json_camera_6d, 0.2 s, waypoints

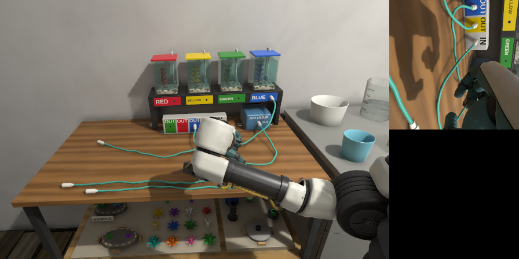R 132 83 709, 67 54 51, -30 -43 85, 13, tips 17 27 107, 17 67 108, 6 44 74, -10 40 66, -21 39 60. Base. Camera 466, -4 -88 -48
{"arm": {"position": [0.132, 0.083, 0.709], "rotation": [-0.678, 0.723, 0.130, -0.300, -0.434, 0.850], "gripper": 0.013, "thumb": [0.017, 0.027, 0.107], "index": [0.017, 0.067, 0.108], "middle": [0.006, 0.044, 0.074], "ring": [-0.010, 0.040, 0.066], "little": [-0.021, 0.039, 0.060]}, "base": [0.000, 0.000, 0.000]}

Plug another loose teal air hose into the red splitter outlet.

{"arm": {"position": [0.147, 0.100, 0.693], "rotation": [-0.707, 0.664, 0.242, -0.139, -0.466, 0.874], "gripper": 0.013, "thumb": [0.017, 0.027, 0.107], "index": [0.017, 0.067, 0.108], "middle": [0.006, 0.044, 0.074], "ring": [-0.010, 0.040, 0.066], "little": [-0.020, 0.039, 0.059]}, "base": [0.000, 0.000, 0.000]}
